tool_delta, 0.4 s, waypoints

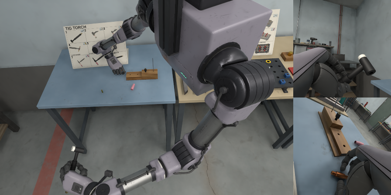R -262 945 1002, 0 100 0, 68 0 -73, 11, tips 16 28 108, 23 65 110, 5 44 74, -11 40 66, -27 38 60. L -351 751 272, -44 51 74, 81 58 9, 14, tips 16 -30 124, 22 -60 125, 5 -60 125, -12 -59 122, -30 -55 109. Base. Camera 1803, -6 78 63, 100 7 0

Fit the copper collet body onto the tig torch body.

R500500500500500500492t500506500i500495500m500500500r500500500l500500500 L500500500500500500486t504461481i498523490m500512495r499505498l500500500 B500500500
